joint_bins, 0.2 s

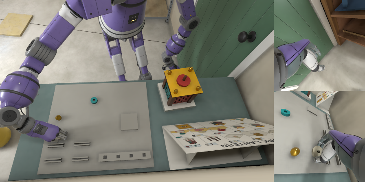R joints 28 56 16 63 87 -84 -80, 394 -537 842, 0 0 -100, 67 74 0, 41, tips 15 16 124, 24 72 125, 6 74 125, -10 40 65. L joints 31 35 -96 62 -17 -55 158, 168 302 471, -5 -6 -100, -64 -77 8, 40, tips 15 -19 124, 21 -74 125, 4 -74 125, -12 -75 122. Torso joints 449. Base. Camera 682 -299 1572, -41 22 -89, 43 90 2

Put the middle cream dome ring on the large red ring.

128 128 128 128 128 128 128 68 128 130 128 127 126 128 128 126 128 128 128 127 128 128 128 128 128 128 128 107 128 128 128 128 128 128 128 128 128 128 128 128 128 128 128 128
